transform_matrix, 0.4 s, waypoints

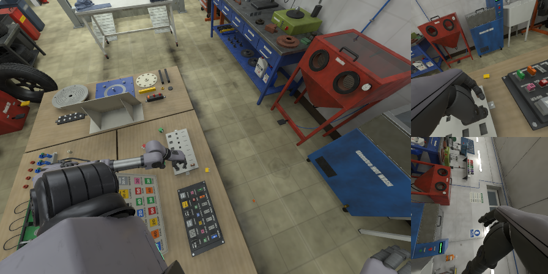R 508 -375 1269, 72 -62 -30, 67 53 52, 96, tips 15 -12 123, 26 105 124, 5 106 125, -16 106 122, -40 102 103. L 238 336 953, -19 -25 -95, -96 23 13, 7, tips 15 -31 125, 22 -62 125, 5 -43 74, -11 -40 66, -27 -38 59. Base. Camera 201 51 1763, 31 38 -87, 78 -63 0
right matrix: 0.157 0.671 0.724 0.508 0.577 0.533 -0.619 -0.375 -0.801 0.516 -0.304 1.269; gripper: 0.096; thumb: 0.015 -0.012 0.123; index: 0.026 0.105 0.124; middle: 0.005 0.106 0.125; ring: -0.016 0.106 0.122; little: -0.040 0.102 0.103
left matrix: -0.186 -0.964 -0.188 0.238 -0.941 0.230 -0.249 0.336 0.283 0.131 -0.950 0.953; gripper: 0.007; thumb: 0.015 -0.031 0.125; index: 0.022 -0.062 0.125; middle: 0.005 -0.043 0.074; ring: -0.011 -0.040 0.066; little: -0.027 -0.038 0.059
base: 0.000 0.000 0.000

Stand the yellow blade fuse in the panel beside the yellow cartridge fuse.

right matrix: 0.158 0.672 0.724 0.509 0.576 0.533 -0.620 -0.376 -0.802 0.515 -0.303 1.269
left matrix: -0.186 -0.965 -0.187 0.238 -0.941 0.230 -0.250 0.335 0.284 0.130 -0.950 0.953; little: -0.027 -0.037 0.059
base: 0.005 0.042 -0.034
